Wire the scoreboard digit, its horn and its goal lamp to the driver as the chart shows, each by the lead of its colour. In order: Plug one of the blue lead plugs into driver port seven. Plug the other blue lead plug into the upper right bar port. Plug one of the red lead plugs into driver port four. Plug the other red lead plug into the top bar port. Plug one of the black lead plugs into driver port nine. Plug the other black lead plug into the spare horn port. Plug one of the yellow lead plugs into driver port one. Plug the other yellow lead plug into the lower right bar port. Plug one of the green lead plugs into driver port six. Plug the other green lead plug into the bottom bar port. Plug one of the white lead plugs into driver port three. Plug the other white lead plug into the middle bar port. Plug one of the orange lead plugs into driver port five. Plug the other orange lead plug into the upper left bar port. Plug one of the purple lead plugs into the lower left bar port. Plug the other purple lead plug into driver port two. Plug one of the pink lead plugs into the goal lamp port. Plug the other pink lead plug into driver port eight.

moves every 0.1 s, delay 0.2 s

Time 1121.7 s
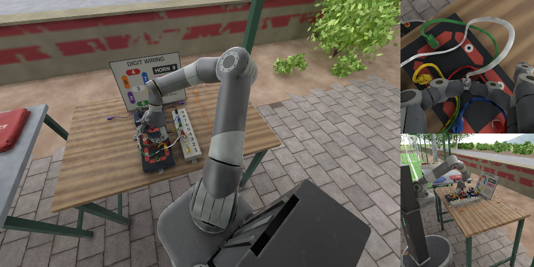C553 R440677365481588457408500540007t500482657i530590680m500513660r470626656e530569354 E459553

Ri500488505
Ri500475510
Ri500475509
Ri500474507
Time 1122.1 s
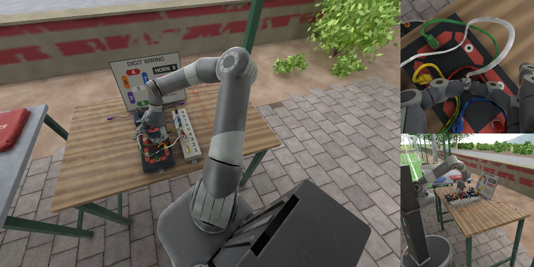C553 R440677365481588457408500540007t500482657i530590680m500513660r470626656e530569354 E459553

Ri500474505
Ri500474503
Ri500476502
Ri500482500
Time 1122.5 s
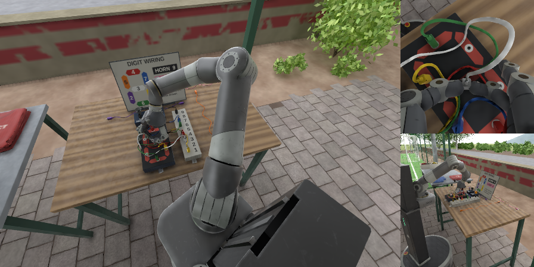C553 R440677365481588457408500540007t500483657i530557690m500513660r470626656e530569354 E459553

hold
hold
hold
hold
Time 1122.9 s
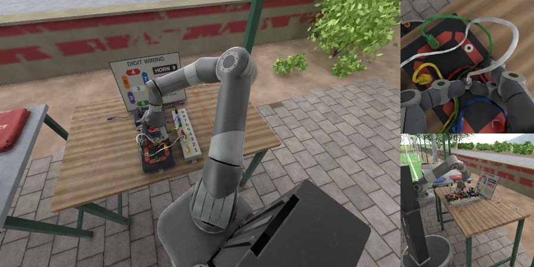C553 R440677365481588457408500540005t500485656i530536690m500514661r470626656e530569354 E459553

hold
hold
hold
Ri500492498
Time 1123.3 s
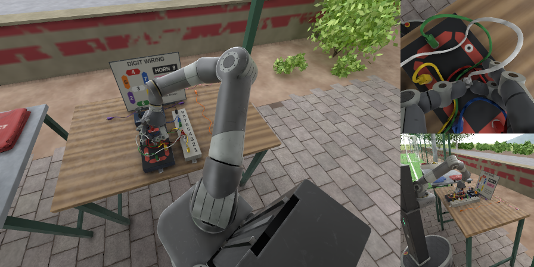C553 R440677365481588457408500540004t500487655i530536690m500515662r470626656e530569354 E459553

Rt500520485m500470474
Rt500521483i500492498m500477483
Rt500519486i500492497m500475479
Rt500519486i500492497
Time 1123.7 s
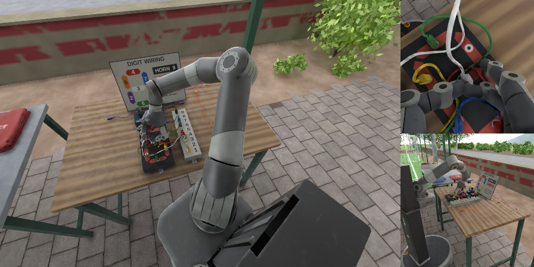C553 R440677365481588457408500540000t500485656i530528689m500503653r470626656e530569354 E459553

Ri500493497
Ri500493496
Ri500493496
Ri500493496
